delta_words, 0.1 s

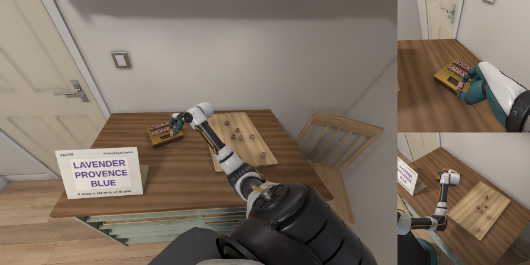R -124 525 558, -37 92 -13, -63 -15 76, 10, tips 15 29 124, 16 62 126, 7 45 62, -10 43 56, -22 42 51. Base. Head -40 42. Camera 1470, 1 69 72, 100 -2 0

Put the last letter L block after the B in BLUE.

R left 30 down 5 away 18 tipaway 1 cw 10 close 10t502517495i502484495m500500500r500500500l501499500 B500500500 E501500
